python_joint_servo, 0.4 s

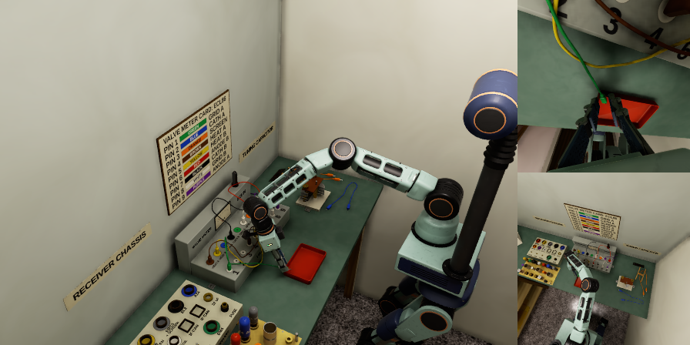R joints -5 74 59 71 -53 86 26, 459 289 56, -28 -21 -94, 61 -79 -1, 23. Torso joints 379. Base. Camera -104 1265 1226, 47 -68 -56, -83 -56 0
arm.servo_j([-0.087, 1.286, 1.023, 1.246, -0.918, 1.494, 0.456])
arm.gripper.move(0.023)
torso.move(0.379)
base.move(0.000, 0.000, 0.000)

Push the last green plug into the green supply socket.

arm.servo_j([-0.089, 1.292, 1.018, 1.242, -0.919, 1.489, 0.454])
arm.gripper.move(0.000)
